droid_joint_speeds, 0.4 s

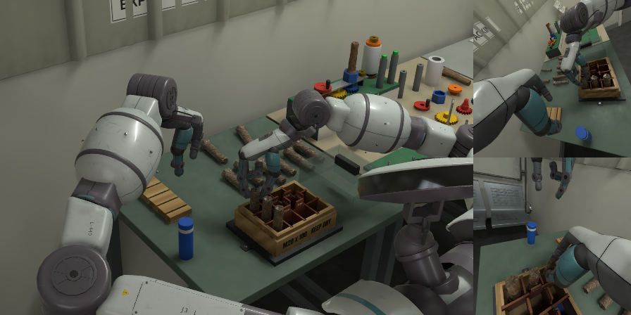R joints 116 52 -66 111 95 -64 18, 707 -77 116, -21 25 -95, 71 71 3, 8, tips 22 37 153, 24 75 155, 9 55 78. L joints 140 46 -79 99 105 -71 -5, 758 96 253, 0 0 -100, -49 87 0, 34, tips 21 -20 153, 21 -95 155, 9 -54 93. Torso joints 243. Base. Camera -321 857 1126, 64 -54 -55, -63 -78 3

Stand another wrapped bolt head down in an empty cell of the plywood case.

[0.00, 0.00, 0.00, 0.00, 0.00, 0.00, 0.00, 0.92, -0.007, -0.048, 0.013, -0.007, 0.047, 0.015, 0.000, 0.000, 0.000, 0.00, 0.00, 0.00, 0.00, 0.00, 0.00, 0.00, 0.71, 0.000, 0.000, 0.000, 0.000, 0.000, 0.000, 0.000, 0.000, 0.000, 0.000, 0.000, 0.000, 0.000]
